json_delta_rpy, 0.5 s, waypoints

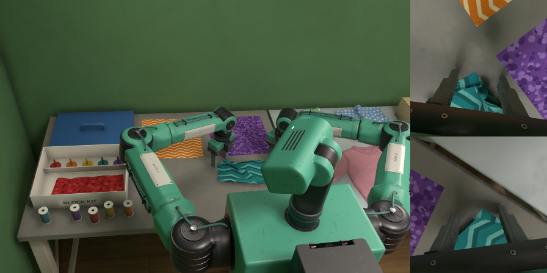R 618 -170 21, 1 0 -100, -75 -66 -1, 58. L 640 65 23, 1 0 -100, 66 -75 0, 58. Base. Camera -476 341 1136, 74 -14 -66, -14 -99 5

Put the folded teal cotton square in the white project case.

{"right": {"position": {"x": -7.3, "y": -1.4, "z": 11.1}, "rotation": {"roll": 0.0, "pitch": 0.1, "yaw": -5.8}, "grip": 0.50}, "left": {"position": {"x": -7.8, "y": 2.6, "z": 11.8}, "rotation": {"roll": 0.1, "pitch": 0.1, "yaw": 6.6}, "grip": 0.50}}
